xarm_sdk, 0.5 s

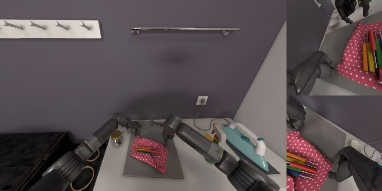R 512 -117 284, -20 4 -98, 96 -18 -21, 26, tips 15 18 124, 15 75 125, 6 44 74, -10 40 66, -21 39 59. L 598 76 239, 0 0 -100, -59 81 0, 0, tips 11 -43 125, 17 -50 125, 6 -45 63, -10 -43 56, -22 -42 51. Base. Camera 95 4 820, 89 4 -45, 4 -100 0
right.set_servo_cartesian([512.2, -117.2, 284.3, -167.9, -0.2, 79.3])
right.set_gripper_position(232)
right.move_thumb(14.9, 18.0, 124.5)
right.move_index(15.2, 74.9, 125.2)
right.move_middle(6.2, 43.7, 73.8)
right.move_ring(-10.0, 39.8, 66.0)
right.move_little(-21.0, 38.7, 59.3)
left.set_servo_cartesian([597.8, 75.9, 239.0, -179.9, -0.1, -144.0])
left.set_gripper_position(0)
left.move_thumb(11.5, -42.8, 124.5)
left.move_index(17.0, -50.4, 125.4)
left.move_middle(6.4, -44.8, 63.1)
left.move_ring(-10.0, -42.9, 56.0)
left.move_little(-22.0, -41.8, 50.9)
base.move(0.0, 0.0, 0.0)

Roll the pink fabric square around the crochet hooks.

right.set_servo_cartesian([511.1, -115.7, 268.7, -167.9, -0.1, 79.4])
right.set_gripper_position(231)
right.move_thumb(15.0, 18.1, 124.5)
right.move_index(15.1, 74.0, 125.2)
right.move_middle(6.0, 43.2, 74.3)
right.move_ring(-10.0, 39.7, 66.1)
right.move_little(-21.2, 38.6, 59.9)
left.set_servo_cartesian([597.9, 76.2, 237.9, -180.0, 0.0, -144.0])
left.move_thumb(16.4, -58.6, 119.0)
left.move_index(19.8, -35.3, 119.2)
left.move_middle(6.5, -44.9, 63.0)
left.move_ring(-10.0, -43.1, 55.9)
left.move_little(-21.3, -41.0, 51.4)
base.move(0.1, 0.0, 0.0)
